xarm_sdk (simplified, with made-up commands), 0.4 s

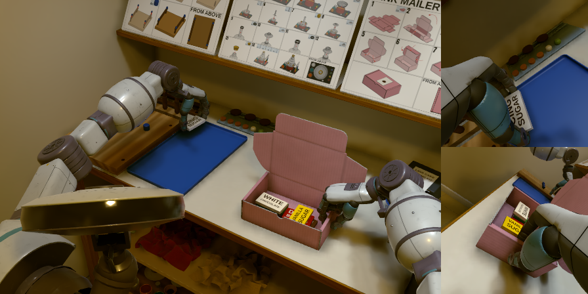R 819 -178 867, 0 15 -99, -2 99 15, 0, tips 21 51 153, 24 76 154, 9 56 78. L 1031 446 891, 1 0 -100, -99 11 -1, 81, tips 21 -4 153, 30 -104 155, 6 -106 155. Base. Camera -223 -468 1852, 69 44 -57, 54 -84 0
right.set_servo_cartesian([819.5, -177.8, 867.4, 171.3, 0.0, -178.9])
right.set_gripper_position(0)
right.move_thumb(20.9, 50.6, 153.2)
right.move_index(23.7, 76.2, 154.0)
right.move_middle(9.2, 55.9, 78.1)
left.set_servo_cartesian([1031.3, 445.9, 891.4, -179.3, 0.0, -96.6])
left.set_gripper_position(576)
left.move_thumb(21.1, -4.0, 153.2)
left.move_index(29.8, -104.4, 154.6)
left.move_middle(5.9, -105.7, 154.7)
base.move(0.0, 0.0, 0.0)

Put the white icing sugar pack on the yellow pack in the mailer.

right.set_servo_cartesian([819.5, -177.7, 867.4, 171.3, 0.0, -179.0])
right.set_gripper_position(3)
right.move_thumb(21.5, 58.1, 151.4)
right.move_index(24.7, 68.6, 151.9)
right.move_middle(9.2, 55.9, 78.2)
left.set_servo_cartesian([1011.6, 426.5, 898.0, -179.3, 0.0, -96.3])
left.set_gripper_position(469)
left.move_thumb(21.5, -14.9, 154.1)
left.move_index(29.7, -97.2, 154.4)
left.move_middle(6.0, -101.7, 154.4)
